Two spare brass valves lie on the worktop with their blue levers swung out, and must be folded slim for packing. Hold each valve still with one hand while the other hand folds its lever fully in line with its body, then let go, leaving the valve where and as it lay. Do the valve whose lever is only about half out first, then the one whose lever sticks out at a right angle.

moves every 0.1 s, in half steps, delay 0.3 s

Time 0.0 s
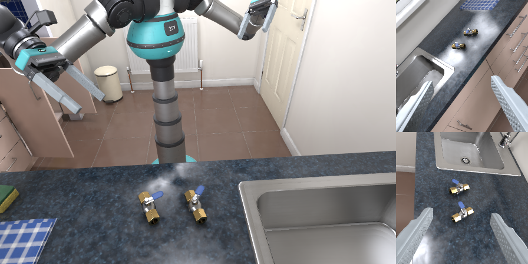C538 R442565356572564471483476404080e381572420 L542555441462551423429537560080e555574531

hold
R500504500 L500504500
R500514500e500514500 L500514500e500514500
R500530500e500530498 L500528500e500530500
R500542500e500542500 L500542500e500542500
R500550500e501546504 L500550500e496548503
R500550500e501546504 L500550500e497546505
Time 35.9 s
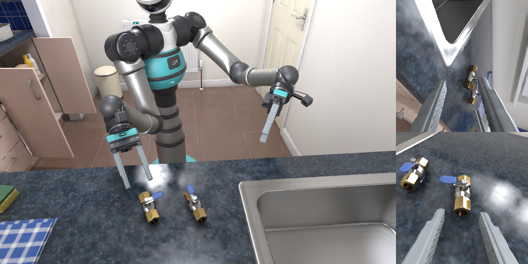C538 R460621347539552424411500454048e453637439 L544610376456542421492410457044e543605482

R517524465
R513514478
R507506491
R502502498
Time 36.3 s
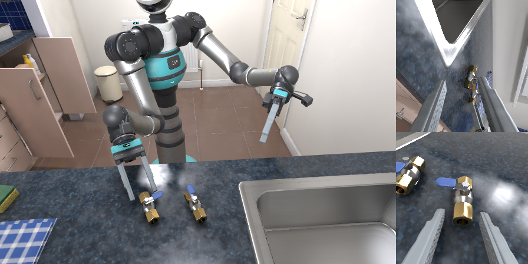C538 R463626341539553424411500454048e454636438 L544610376456542421492410457044e543605482

Re492504497
R498500500500500500460
R498500500500500500460
R500500500500500500460
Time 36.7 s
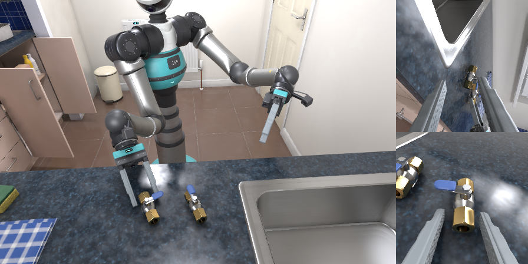C538 R465628338539553424411500454048e455636437 L544610376456542421492410457044e543605482

R500500500500500500465
hold
hold
hold
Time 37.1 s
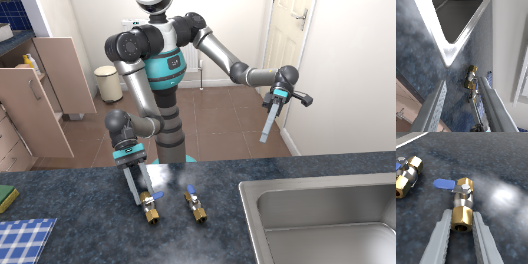C538 R464628338539553424411500454026e454636437 L544610376456542421492410457044e544605482

hold
R500488500 L496500501499502496490
R502470500 L490498501499506492500
R506442501497496505500 L486496500498510488500
R515424508493488507500 L480496501496514482500
R524430515489480512500 L476496501495518478500
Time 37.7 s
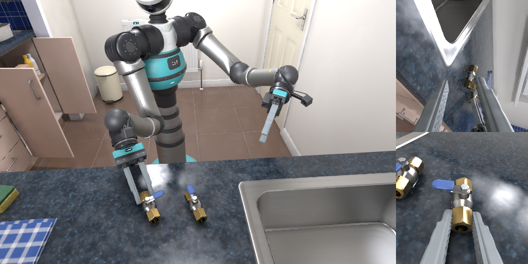C538 R465626338539553425411500454026e454636436 L543610376455543421489410457034e544605482

R533446520486474516500 L472494502495520476500
R537464521484472518500e480500489 L470494502494520475500
R537480523482470519500 L470494502494520473500
R536490523484470518500 L472494502494522475500
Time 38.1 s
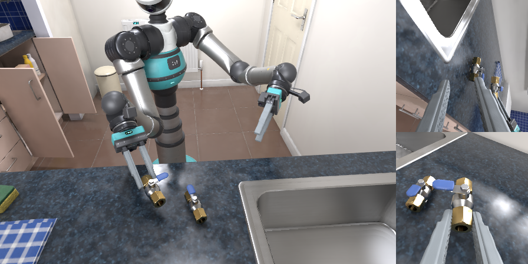C538 R468614340542552426415493447026e455633428 L540609377453546424475411461034e544604481

R537494523484472516500 L472496502496522474500
R537498523484472516500 L472496500496520474500
R536502523484470518500 L470494502494520475500
R536504523484470518500 L470494502494522475500
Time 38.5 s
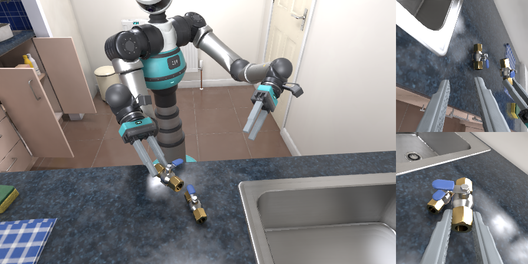C538 R477608345551551431433473431026e451633426 L533608377451553431451418472034e544601479

R537504523484472518500 L472492500494522475500
R536504523484472518500 L472494502494520475500
R536504523484470516500 L472494502494520473500
R536504523484470516500 L472496502494522473500
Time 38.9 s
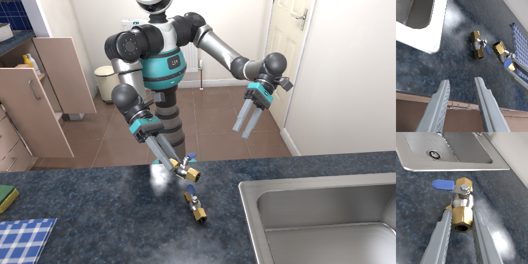C538 R485609350559551437454456422026e447634427 L526606377451560436432428485034e544598477

R534504524484472518500 L472494500494522475500
R534506524484472518500 L474494502494520475500
R534506524486472518500e482496484 L474494502494520475500
R531504522486474516500 L478494501497518478500
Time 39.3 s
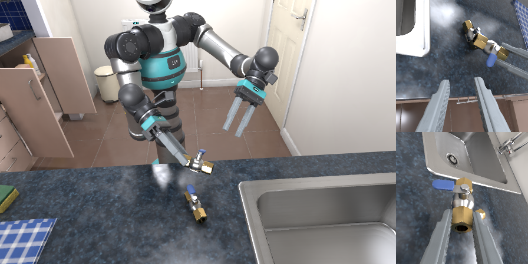C538 R493610355564552444479442421026e444635426 L520605377454566441418443500034e543594474

R529502518488476514500 L480496501498516482500
R522502515491482509500 L486498500496512486500
R514500510495490507500 L490498499497508490500
R505500503496496503500 L494498501
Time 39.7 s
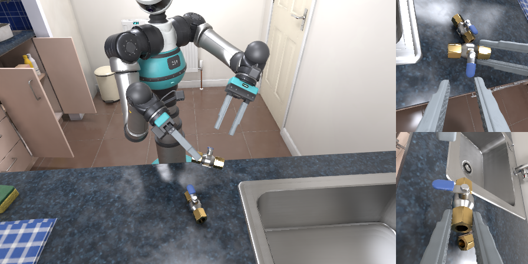C538 R500612360567556452503433426026e440634423 L515604378458572445410459514034e543591472

hold
hold
hold
L495510495
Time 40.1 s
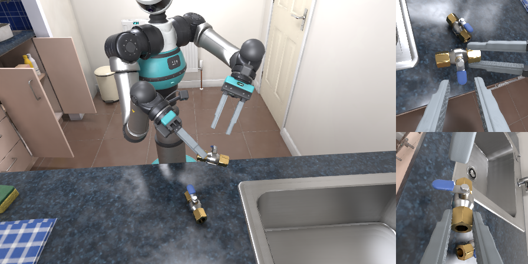C538 R502612361568557454511430429026e440633421 L513604378460574445409465519034e542589471

L490522487
L481538478
L478548473500500498500
L481540476
L488526484
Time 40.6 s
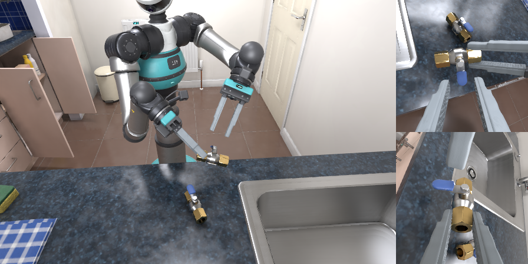C538 R502612361568557454511430429026e440633421 L512606376460573445409464519034e541590470

L493512491
L497504496
hold
L502500502500500500466
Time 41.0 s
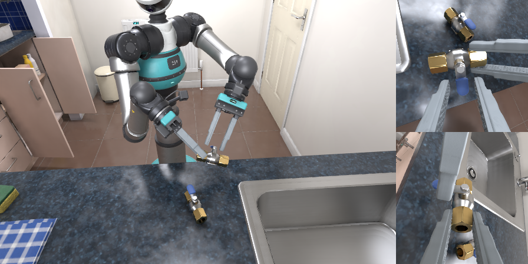C538 R502612361568557454511430429026e440633421 L508614372460574446408465519034e537593468

hold
hold
hold
L500500500
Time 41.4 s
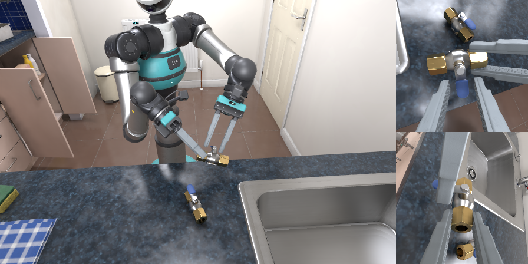C538 R502612361568557454511430429026e440633421 L508615371460574445408465519029e537593468

hold
hold
hold
R500498502502498500500 L498498500503496506500
L496498501506488513500e494510501
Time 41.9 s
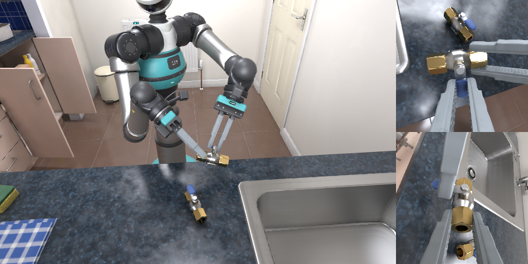C538 R502612361568557454511430429026e440633422 L508615371460574445408465519014e537593468

L494498499507482519500
L490496499507476525500
L488496498508474527500
L490494497508474529500
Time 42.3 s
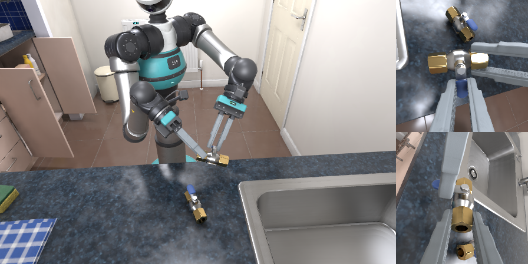C538 R502612362568558456512431429026e440633421 L508615371459573445410459513014e537593467

L490494497508474529500
L490494497508474529500
L490494497508474529500
L489492495508474529500
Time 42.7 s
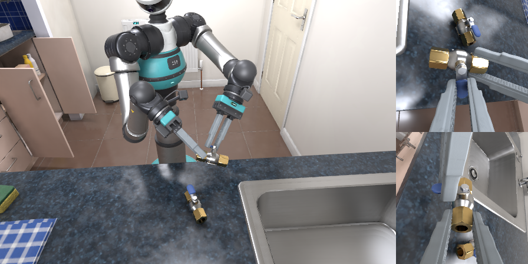C538 R502612361568558456512431429026e440633421 L506614371456569442418443494014e536597469

L489492495510474529500
R502500502 L489492495510474529500
L491492495508474529500
L491492493508474529500
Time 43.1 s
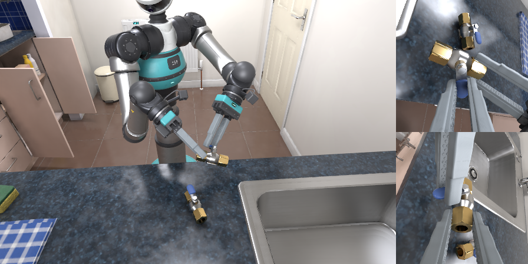C538 R502612361568558456512431429026e440633421 L505613371455564438434430475014e535600470

L491490493508474529500e482520500
L491490493508474529500
L493490493508474529500
L493490493508474529500
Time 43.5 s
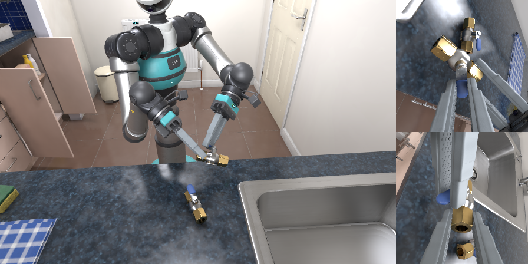C538 R502612361568558455512431429026e440633421 L504612370455560434455421459014e533604471

L495490493508474527500
L495490491508474527500
L495490491508474529500
L497490490508474529500
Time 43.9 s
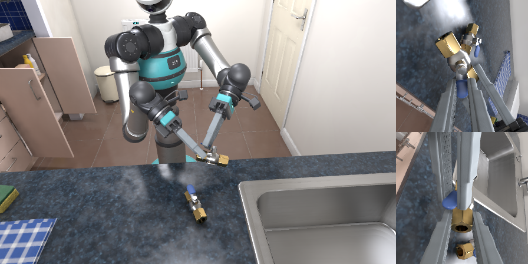C538 R502612361568558455512431429026e440633421 L503611369456557430476418448014e530607471

L497488492506474529500
L497488490506474529500
L499488490508474527500
L499490490508474527500e498502500
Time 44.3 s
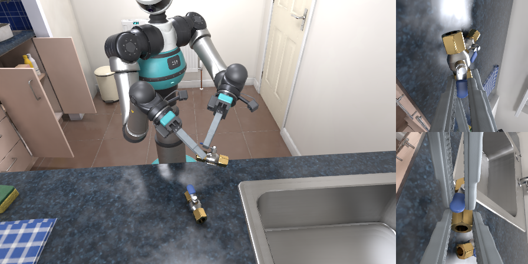C538 R502612361568558455512431429026e440633421 L503609368459554426503420440014e527610471

L499492492505478524500e502500502
L501490494502484518500
hold
L499492494501496506512
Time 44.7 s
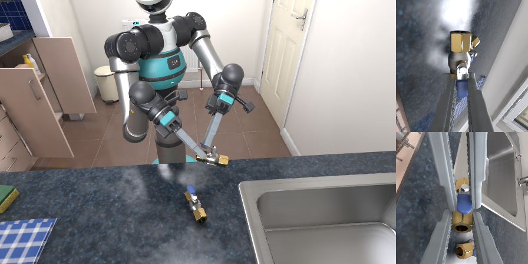C538 R502612361568558455512431428026e440633421 L503608366463551422531428438015e525612471

hold
L499492494498496502500
hold
hold
